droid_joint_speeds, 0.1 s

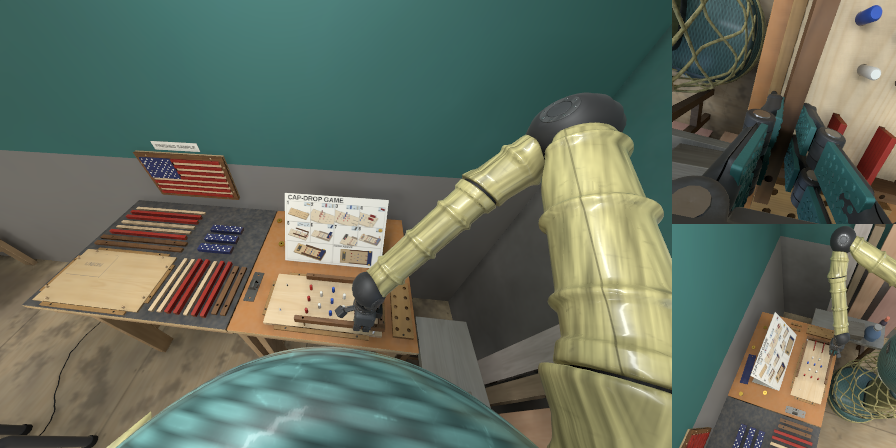R joints 109 13 39 136 -113 -45 31, 411 -25 939, 0 0 -100, 100 5 0, 13. Torso joints 835. Base. Camera 130 12 1685, 69 11 -72, 16 -99 0

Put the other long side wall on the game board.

[-0.05, -0.01, -0.02, -0.03, -0.05, 0.00, 0.02, 1.00, 0.000, 0.000, 0.000, 0.00]
